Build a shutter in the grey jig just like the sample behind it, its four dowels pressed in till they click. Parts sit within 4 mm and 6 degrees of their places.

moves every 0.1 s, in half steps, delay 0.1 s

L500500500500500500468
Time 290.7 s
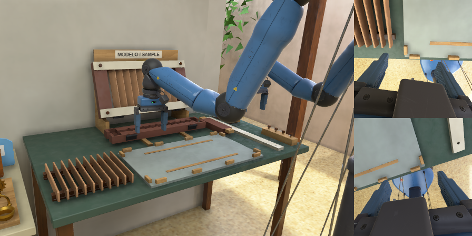C517 R594586578500600500591500541094e644552520 L480593507500600500591500541094e544555464

R516498501502500502500 L504500506500504500500
R538496503508500503500 L509500517500512500500
R566494505512500505500 L518502527500522500500
R589492511515500507500 L523504536500528500500
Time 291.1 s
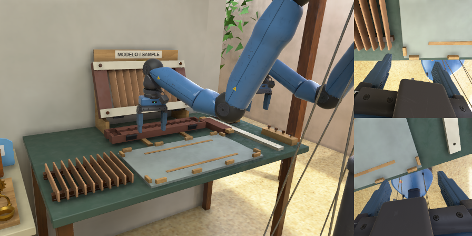C517 R600586578498600504591500541094e647553518 L481594510500600500594500535075e544554464

R601492512517500507500 L527506542500532500500
R604490510519500508500 L527506544500534500500
R604490510519500508500 L527506546502534500500
R603490512517500507500 L525506546502534500500
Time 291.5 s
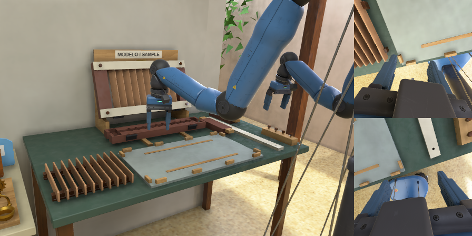C517 R623584581492598518591500541094e660558507 L487595519500600500599500510062e545554468

R603490512517500507500 L525506544500534500500
R603490512519500508500 L527506544500534500500
R603490512519500508500 L527506546500534500500
R604490510519500508500 L527506546500534500500
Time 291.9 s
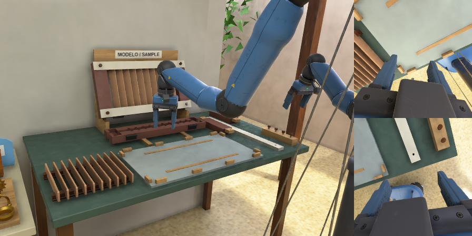C517 R646581583485594531591501541094e668560495 L493597530500600500599500483062e546553472

R602490510519502508500 L527508544500534500500
R597490512517502507500 L525506544502534500500
R579492510516500505500 L525506546502534500500
R558494506512500503500 L525506546500534498500
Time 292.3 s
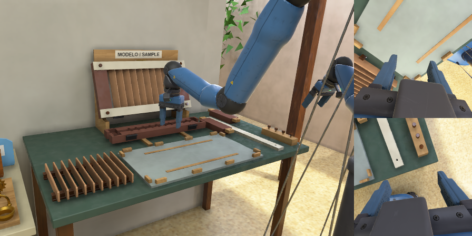C517 R668579585479587544591501541094e670561488 L499598540500600500591500458062e547552476

R534496505 L525506544500534500500
L523506542500532500500
L519506534500526500500
L514502523502518500500
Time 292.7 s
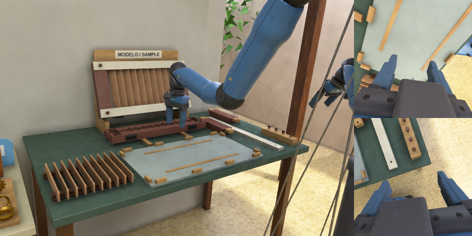C517 R674578586478585547591500541094e669561487 L504600549500600499577500436062e547549482

L507500511500510500500
L502498504
hold
L500500500
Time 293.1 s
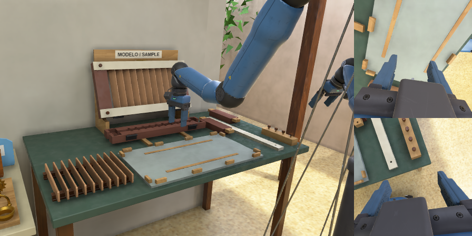C517 R674578586479585547591500541094e669561487 L506600552500600499573500431062e547548484

hold
B501501499
B505503497
B510505494
R498500502 B515508491
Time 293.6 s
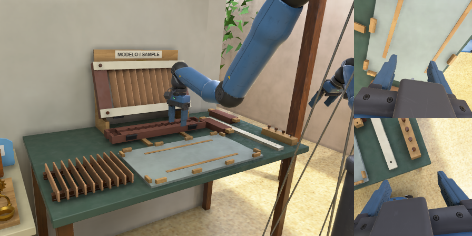C517 R674578586479585548591500540094e669561488 L505600553500600500572500431062e547548485

R498502504500500500500 B519511489
B524513487
R496500502 B527514484
B530516482
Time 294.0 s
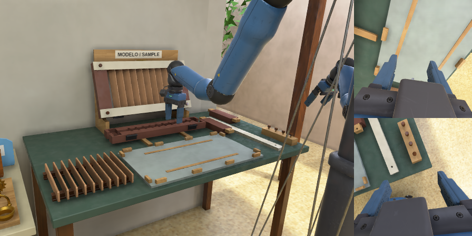C517 R670578591481585549593500537094e662561492 L501600565500600500570500428062e540548494

B532517481
B534518480
B535519479
B536519479
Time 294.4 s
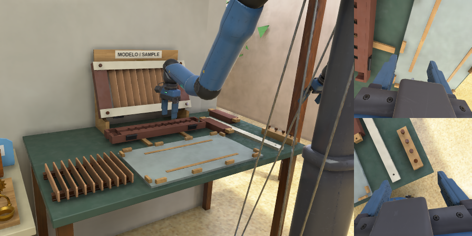C517 R666578599484585550595500531094e652561500 L495600583500600500565500424062e531548509

B536519479
B535518479
B533518480
B530516482
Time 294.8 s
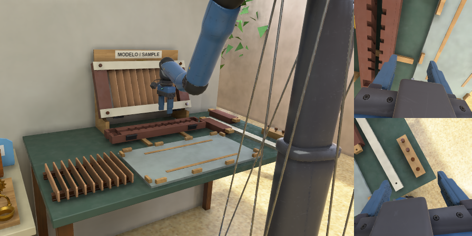C517 R661578608487585550597500525094e641561510 L490600603500600499560500420062e521548527

B527515484
B524513486
B520511488
B516508490
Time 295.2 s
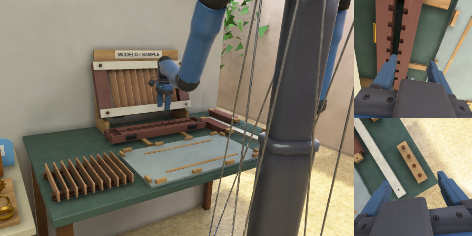C517 R659578614490585551598500520094e633561518 L487600617500600499556500417062e514548541

B511506493
B506504497
hold
hold
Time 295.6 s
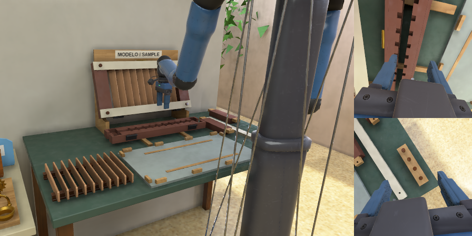C517 R657579617490585551598500519094e630561521 L486600623500600499555499416062e511548547

hold
hold
hold
hold
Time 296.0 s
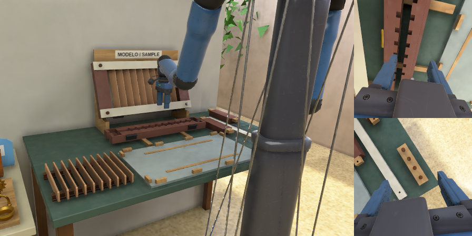C517 R658578616490585551598500519094e630561521 L486600622500600500555500416062e511548547

R500502500 L500504500
R500512498e500514500 L500512498e500514500
R500530498e500532500 L500528498e500532500
R500544500e500542500 L500542500e500542500
